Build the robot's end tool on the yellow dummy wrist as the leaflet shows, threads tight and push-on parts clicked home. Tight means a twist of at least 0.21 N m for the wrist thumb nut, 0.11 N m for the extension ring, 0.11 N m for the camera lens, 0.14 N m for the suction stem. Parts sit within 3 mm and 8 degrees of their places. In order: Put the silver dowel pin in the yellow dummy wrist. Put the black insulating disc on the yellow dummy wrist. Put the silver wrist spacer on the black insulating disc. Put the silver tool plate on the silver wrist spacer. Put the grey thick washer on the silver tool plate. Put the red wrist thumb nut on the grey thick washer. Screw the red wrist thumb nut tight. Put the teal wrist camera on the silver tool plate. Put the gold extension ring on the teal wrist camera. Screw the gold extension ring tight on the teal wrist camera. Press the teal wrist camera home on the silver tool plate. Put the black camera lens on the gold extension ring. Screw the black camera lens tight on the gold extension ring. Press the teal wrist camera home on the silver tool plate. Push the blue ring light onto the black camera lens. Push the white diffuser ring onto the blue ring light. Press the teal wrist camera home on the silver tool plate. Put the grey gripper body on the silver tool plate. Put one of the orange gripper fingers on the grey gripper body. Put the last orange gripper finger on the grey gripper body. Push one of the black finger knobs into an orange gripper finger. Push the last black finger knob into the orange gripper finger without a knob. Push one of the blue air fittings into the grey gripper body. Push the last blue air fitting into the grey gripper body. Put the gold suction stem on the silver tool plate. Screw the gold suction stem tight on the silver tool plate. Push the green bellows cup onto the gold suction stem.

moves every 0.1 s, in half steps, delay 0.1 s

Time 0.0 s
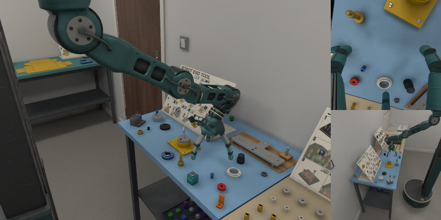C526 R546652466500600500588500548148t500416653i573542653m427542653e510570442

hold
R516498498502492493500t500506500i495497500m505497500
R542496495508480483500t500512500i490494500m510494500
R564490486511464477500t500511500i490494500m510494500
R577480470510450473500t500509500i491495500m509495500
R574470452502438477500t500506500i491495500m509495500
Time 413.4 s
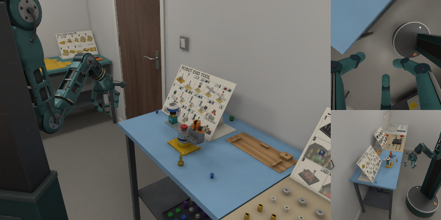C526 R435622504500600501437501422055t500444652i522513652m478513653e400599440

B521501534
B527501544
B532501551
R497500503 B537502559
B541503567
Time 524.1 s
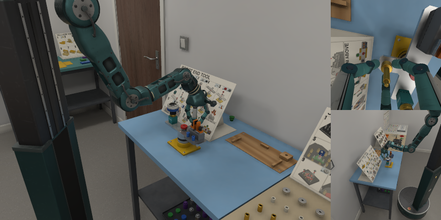C526 R535643511501600501404501473029t500476652i520512652m480511652e465593467

hold
Rt500504500i496498500m504498500
hold
Rt500504500i496498500m504497500
Rt500504500i496497500m505497500
Rt500501500i499499499m501499499
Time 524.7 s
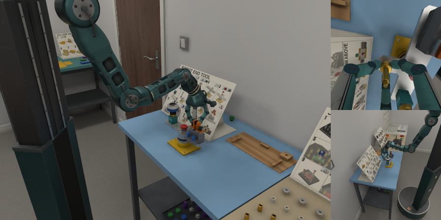C526 R535643511501600501404501473022t500481653i517510653m484509653e465593467

Rt500504498i494497497m506497497
Rt500507496i489494494m510494494
Rt500509495i487492493m513493493
hold
Rt500508497
R500500500498524500500i488493494
R500500500499566502500
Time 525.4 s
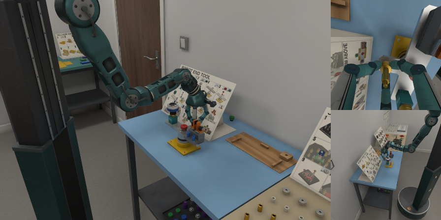C526 R535644511500600500402500480020t500481652i516509652m485509652e465593468

R500500500500596502500
R500500500500606500500
R500500500500608498500
R500500500498608500500
R500500500498608500500
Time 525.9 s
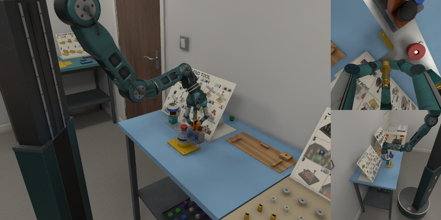C526 R535644511500600500435500576019t500481652i516509652m485509652e473586479

R500500500500608500500
R500500500500608500500
R500500500500608502500
R500500500499584502500
R500500500498540500500
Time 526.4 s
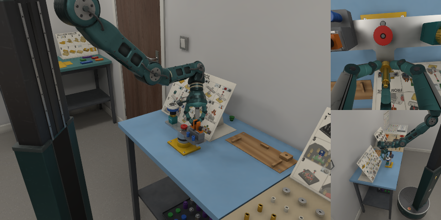C526 R536644511500600500513500599019t500481652i516509652m485509652e487572488

R500500498500510500500
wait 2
Rt500504498i494496497m506496497
Rt500499500i499500500m501500500
Ri501500500m499500500
Rt500498500i501501500m499501500
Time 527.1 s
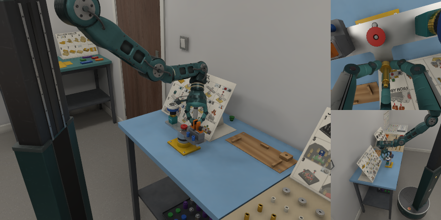C526 R535644511500600500518500598023t500480652i517510652m483510652e488571488

Rt500498500i502501500m498501500
R500500500t500498500
Rt500499500
hold
R500500502500476500500i501501500m499501500
R500500502500434500500t500499500
R498500500502404500500m498501500
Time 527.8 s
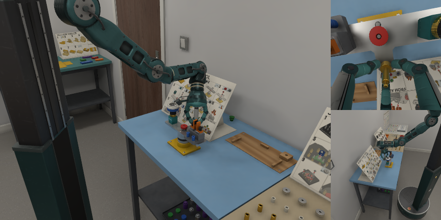C526 R536644511500600500495500600027t500478652i519511652m481511652e485575487

R498500500502394500500
R500500498500392498500
R500500498500390498500
R498500499500392500500
R500500498500392500500
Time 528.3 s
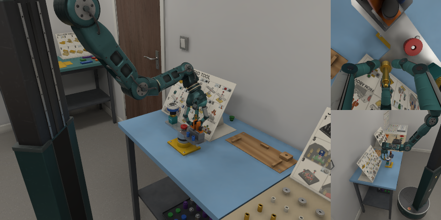C526 R535644511499600500413499549029t500477652i520511652m480512652e470588476

R500500498500394500500
R500500498502394500500
R500500500501416498500
R502500500501458498500
hold
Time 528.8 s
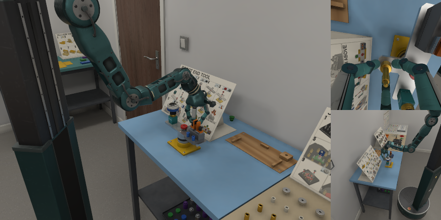C526 R536643511500600500404500473029t500477652i520511652m480512652e465593468

hold
hold
hold
Rt500504500i496497500m504497500
hold
Rt500504501i496497500m504497500
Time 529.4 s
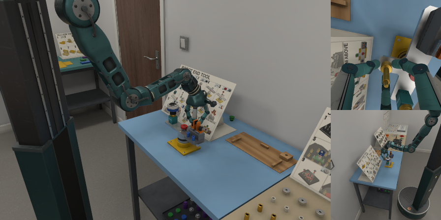C526 R536644511500600500404500473024t500480652i518510653m482510653e465593467

Rt500504501i499500500m505497500
Rt500501499i496498498m503498498
Rt500505497i491495496m508496496
Rt500506496i489494495m509495495
hold
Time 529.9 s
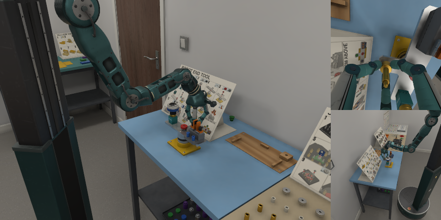C526 R536644511500600500404500473020t500482652i516509653m484509652e465593467

Ri491495496
hold
R500500500500524500500
R498500500500566500500
R498500500500596500500
R500500500500608500500
R500500500498610500500t500507497i490494495m509495495
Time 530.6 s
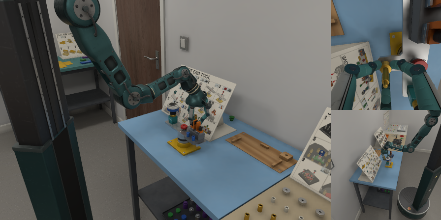C526 R535644511500600501406500534020t500481652i516509652m484509652e468590474

R500500500498608500500t500508497i488493494m511494495
R500500500500608500500t500509496m511494494
R500500500500608500500
R500500502499608502500
R500500502500608502500
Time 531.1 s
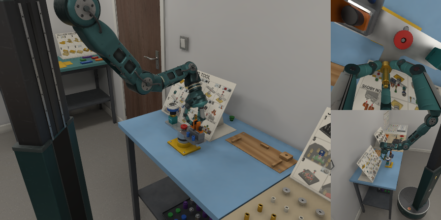C526 R535644511501600501470500595019t500482652i516509652m485509652e482578485

R500500500500584500500
R500498500498540500500
Rt500507497i490493495m509495496
Rt500505498i492495496m507496497
Ri492494496
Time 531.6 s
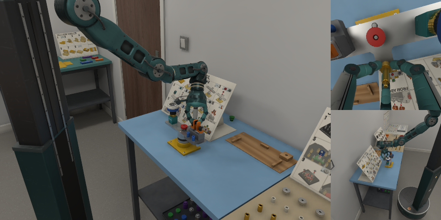C526 R535644511500600499518501598020t500482652i516509652m484509652e488571488

Ri492494496
Ri492494496m508495496
R502500501
hold
R500498502
hold
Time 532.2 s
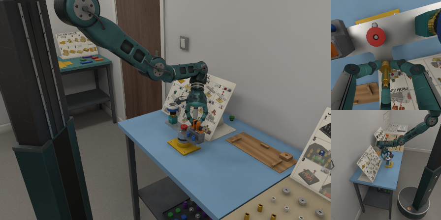C526 R535644511500600499518501598020t500481652i516509652m484509652e489571488

hold
Rt500505498i494496497m505496497
Rt500502499i498498499m502499499
Rt500499500i501500500m499500500
Rt500499500i501501500m499501500
Rt500498500i502501500m498501500
Rt500498500i502501500m498501500
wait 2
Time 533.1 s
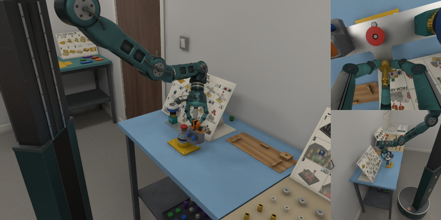C526 R536643511500600500518500598027t500478652i519511653m482511652e489571488

R500500500500494500500i501501500m499501500
R500500500502456500500
R500502500502414500500m499501500
R498502499500396500500
R498500499498392499500
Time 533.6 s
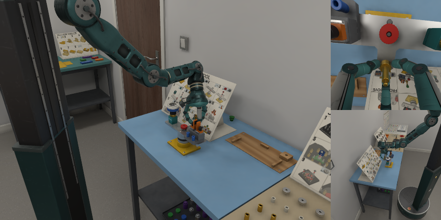C526 R536644511500600501466499594029t500477652i520511653m480511652e480579484

R498500499500392498500
R500500498500392500500t500499500
R500500498500392500500
R500500498500392500500
R500500498500392500500
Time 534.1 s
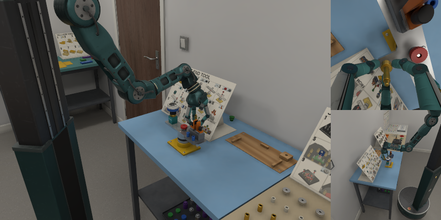C526 R536643511499600500402499521029t500476652i520511653m480511652e468590473

R500500498502400500500
R501500498501438498500
R501500498501478498500
hold
hold
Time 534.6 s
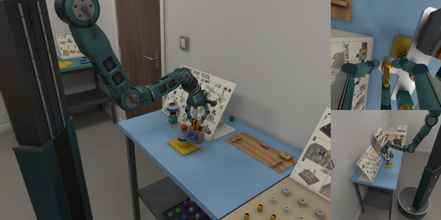C526 R536643511501600500404501473029t500476652i520511653m480511652e465593468

hold
hold
R498502499
R498502499
hold
hold
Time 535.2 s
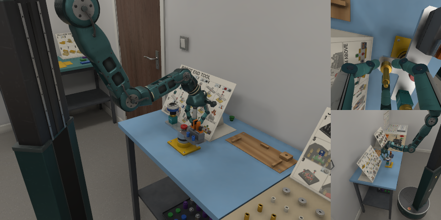C526 R536644511501600500404501473029t500477652i520511653m480511652e465593467

Rt500505500i495497500m504498500
hold
Rt500505500i495497500m504498500
Rt500505500i499500499m504497500
Rt500502499i496498498m503498499
Rt500505497i491495495m507496496
Rt500506497i488493495m509495495
Rt500506497i489494495
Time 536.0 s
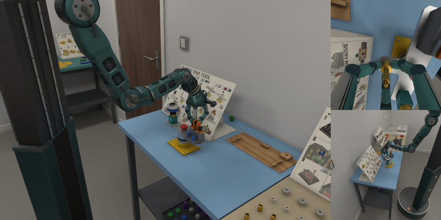C526 R536644511500600500404500473020t500482652i516509653m484509652e465593467

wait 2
R500500500500524502500
R500500500500566502500
R500500500498596500500
R500500500498606500500
R500500500500608500500t500507497i489493495m510494495
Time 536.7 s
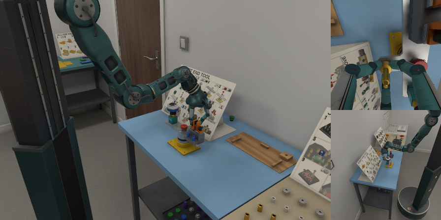C526 R536644511499600500403499524020t500482652i516509653m484509652e469590474

R500500502500610498500t500508497i487493494m512493494
R500500502498610500500t500509496i487492493
R500500502500608500500
R500500502500608500500
R502500501500608500500
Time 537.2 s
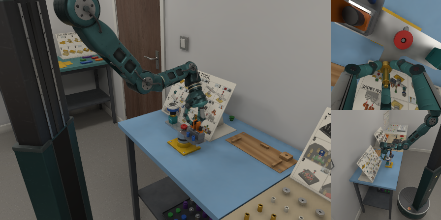C526 R535644511501600500480500598019t500482652i516509653m484509652e482578485

R502500501500584502500
R502500500500540502500
hold
hold
Rt500506497i490494495m509495495
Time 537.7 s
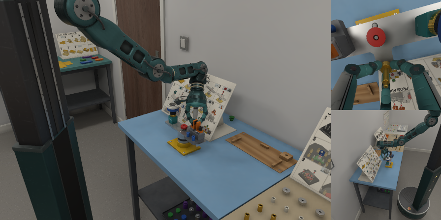C526 R535644511500600500518500598019t500482652i516509653m484509652e488571488

Rt500502499i497498498m503498498
Rt500499500i501500500m499500500
Rt500499500m499501500
Rt500498500i501501500m498501500
Rt500498500i502501500m498501500
Rt500498500m498501500
hold
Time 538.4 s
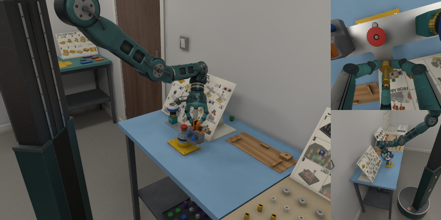C526 R536644511500600500518500598026t500479652i519511653m481511652e488571488

R500500500500494500500i502501500
R499500502500456500500t500499500
R499500502500414500500m499500500
R498500499500396500500
R498500499500392500500t500499500i500500499
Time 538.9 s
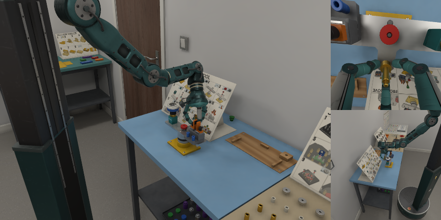C526 R536644511500600500457499590029t500478652i521512653m480511652e480579484

R498500499500392498500
R498500499500392498500
R500500498500392500500
R500500498500392500500
R500500498502392500500
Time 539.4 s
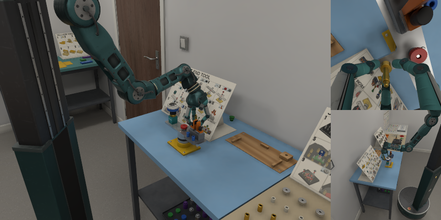C526 R535644511499600500401500510030t500477652i521512652m480511652e468590473

R500500498502400500500
R502500500501438498500
hold
hold
R498502500500500502500
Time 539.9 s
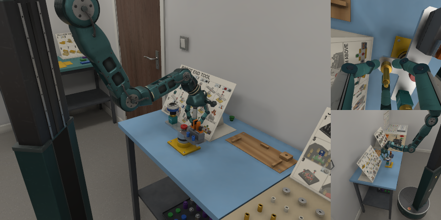C526 R536644511501600500404501473030t500477652i521512652m480511652e465593468

hold
R500500498500500500500
Rt500502500i499499500m502499500
Rt500504500i497498500m504498500
hold
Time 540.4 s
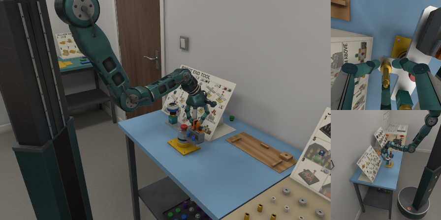C526 R536644511500600500404500473025t500480652i519511652m482510652e465593467

Rt500504500i497498500m504498500
Rt500504501i497498501m500500499
Rt500499501i496498501m499500500
Rt500502499i497498498m504497498
Rt500505497i493496496m510494496
Rt500507496i493496495
hold
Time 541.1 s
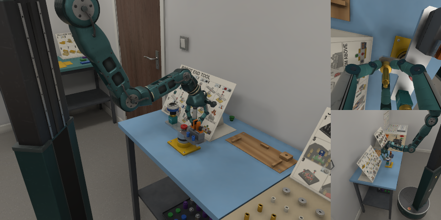C526 R536644511500600500404500473020t500482652i516509652m484509652e465593467

R500500500500508500500
R500500500500544500500
R498500500500584500500
R500500500500604500500
R500500500498608500500t500508497i491495496m510494495
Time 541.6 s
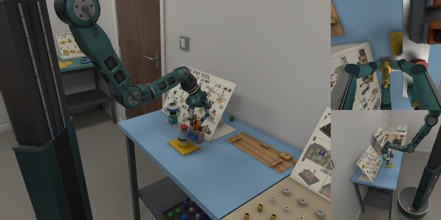C526 R536644511500600501403500524020t500482652i516509652m484509652e468591472

R500500502498610500500i490494495m512493494
R500500502500610500500t500509496
R500498502500608500500
R500498502500608500500
R500500502500606502500
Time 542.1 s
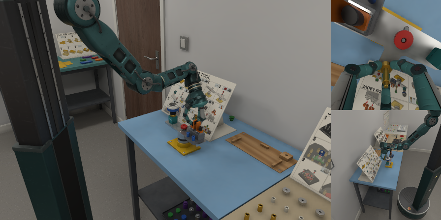C526 R536644511501600500470500596020t500482652i516509652m484509652e480579484

R500498502500600502500
R500498502500564502500
hold
R500498502500504500500
R500498502500500500500
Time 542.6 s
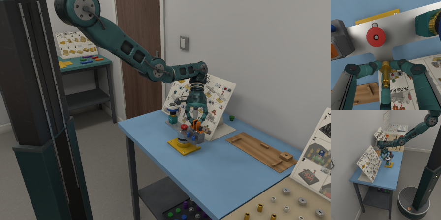C526 R535644511500600500518500598020t500482652i516509652m484509652e488571488

hold
Rt500506497i492495496m509494496
Rt500502499i497498499m503498499
Rt500499500i501500500m499500500
Rt500499500i501501500m499501500
Rt500499500i502501500m498501500
R500500500t500499500
hold
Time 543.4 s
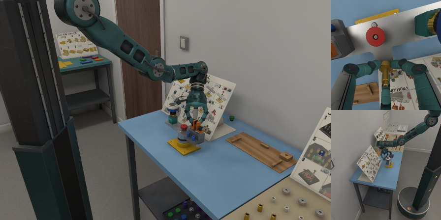C526 R536644511500600500518500598025t500479652i518511652m482510652e488571488

Rt500500499
R500500500500492500500
R500500500500456500500
R500502500500416500500
R498502499500396500500
R498500499500392500500
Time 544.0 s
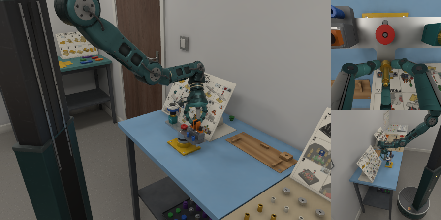C526 R536644511500600500466500594026t500479651i519511652m482511652e480579484

R498498499500392500500
R498500499500392500500t500499501m499501500
R498502499501392498500i501500500
R499500496501392498500t500498501
R499500496500392500500m499501500
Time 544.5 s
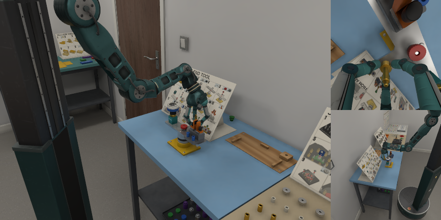C526 R535644511500600500402500521028t500478652i519511652m481511652e467591472

R500500498500400500500
R502500500501438498500
Ri501500500
hold
R500502500500500502500
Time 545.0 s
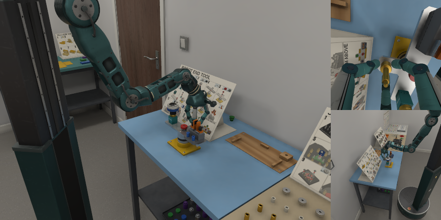C526 R536644511501600500404501473029t500477652i520511652m480512652e465593467

R500500498
hold
Rt500503500i498499500m502499500
Rt500505500i496498500m504498500
Rt500505500m504498500
